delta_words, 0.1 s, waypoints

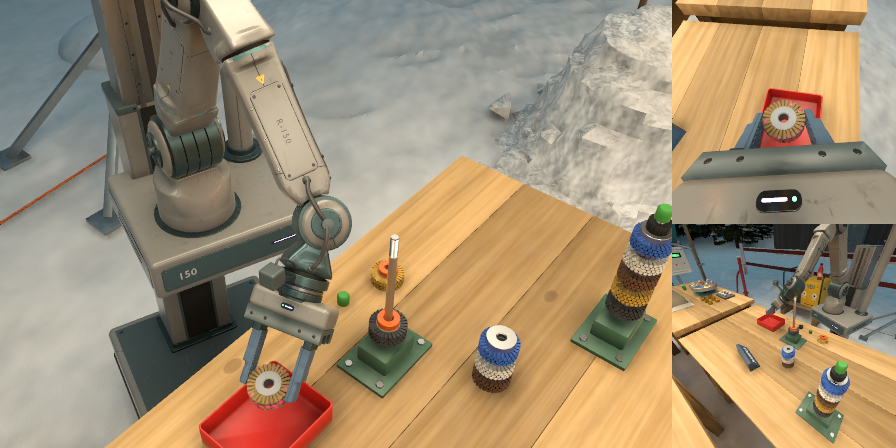R -84 762 539, -30 72 -63, -90 1 44, 57. Camera 869, 0 67 75, 100 0 0

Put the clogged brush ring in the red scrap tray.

R left 6 down 30 near 12 tipaway 1 cw 1 close 5
